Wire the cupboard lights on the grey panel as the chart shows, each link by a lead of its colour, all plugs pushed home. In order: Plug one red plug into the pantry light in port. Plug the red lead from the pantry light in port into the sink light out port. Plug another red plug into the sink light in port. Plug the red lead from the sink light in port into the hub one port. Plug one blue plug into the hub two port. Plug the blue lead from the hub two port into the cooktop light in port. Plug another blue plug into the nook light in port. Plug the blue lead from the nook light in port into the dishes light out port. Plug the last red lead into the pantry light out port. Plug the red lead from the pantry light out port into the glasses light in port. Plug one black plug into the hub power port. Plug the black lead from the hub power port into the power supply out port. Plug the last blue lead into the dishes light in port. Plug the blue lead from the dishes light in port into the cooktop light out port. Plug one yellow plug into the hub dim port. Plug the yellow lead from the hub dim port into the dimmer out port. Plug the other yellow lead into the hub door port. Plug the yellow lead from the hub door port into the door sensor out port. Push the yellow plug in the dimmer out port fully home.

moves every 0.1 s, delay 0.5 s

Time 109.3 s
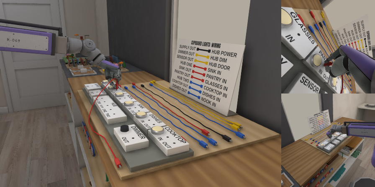C517 R471573520515592463592500538000t510544621i522561623m507533571r492529564l483531557e417522512

hold
hold
hold
hold
hold
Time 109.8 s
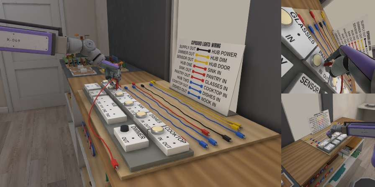C517 R471573520515592463592500538000t510544621i522561623m507533571r492529564l483531557e417522512

hold
hold
hold
hold
hold
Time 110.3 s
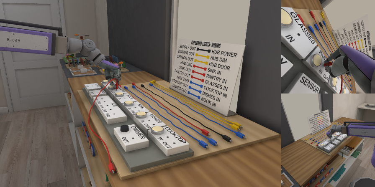C517 R471573520515592463592500538000t510544621i522561623m507533571r492529564l483531557e417522512

R500501497500500500500
R499501496503500498500
R498501495506500497500
R498501495508500496500
R498501495508500496500
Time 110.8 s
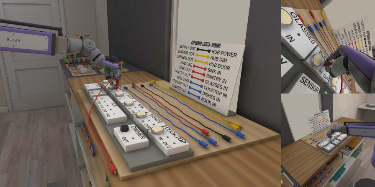C517 R471573520515592463592500538000t510544621i522561623m507533571r492529564l483531557e417522512

R499502495505501497500
R499503496
R500504498
R500505498
hold
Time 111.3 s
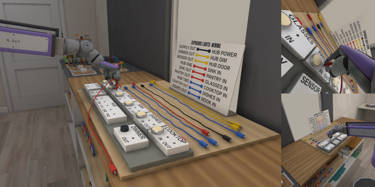C517 R470573520521594472592491538000t510544621i522562623m507533571r492529564l483531557e414523508

hold
hold
R500504497
R500505497
R500506497500500501500
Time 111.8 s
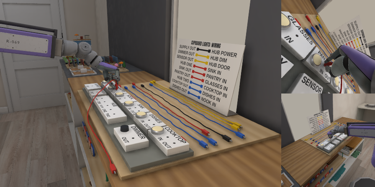C517 R470574520522594474592489537000t510544621i522562623m507533571r492529564l483531557e413524507

R500507497
R500508497
hold
hold
R500504497
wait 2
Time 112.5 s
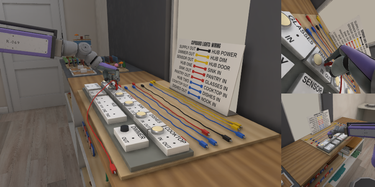C517 R470574520522594474592489538000t510545620i522562623m507533571r492529564l483531557e413525507

R500503497t508520490i498476491m500499500r499500500l500500501
R500502497t507507496i496487496m500500506r499500504l501499504
Rt506491501i496499500m500502512r499501510l500500507
R501501496t507486502i498502500m500503514r500501508l500501509
R500500496t505485502i497502500m500503512r500501507
Rt503486502m499503509r500501505l500501504
Rt502488501m499503507r499502506
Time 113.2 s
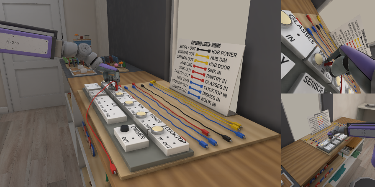C517 R470575520522594474592489538000t509544620i519563623m506533571r492529565l483530557e413525507

Rt502490501m499503506r499502506l500501502
Rt502491501i499496499r499503506l500501504
Rt502493502
Ri500495499m500502503
Ri500494499m501501502r500501500
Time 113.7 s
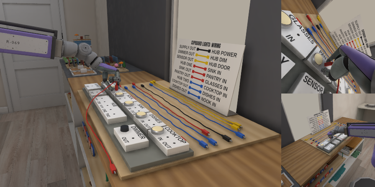C517 R470575520522594474592489538005t515532621i515568623m506535585r492530575l482531567e413524507

Rt502495502i500493499m501501501
Rr500500499
Rt502495502i500492499r500499499
Rm499500500
Rt502496503i500491499r500499499
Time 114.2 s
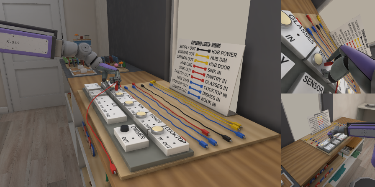C517 R470575519521594474592489537010t515528621i515569623m506537589r491533581l482532571e413524507

Rt502496502i500490498
Rt502496502i501490498m500501500
R500498499i501490498m501500500r499499499
R498490501i501489498
R497473504t502497501
R496456505t499503499r500500499
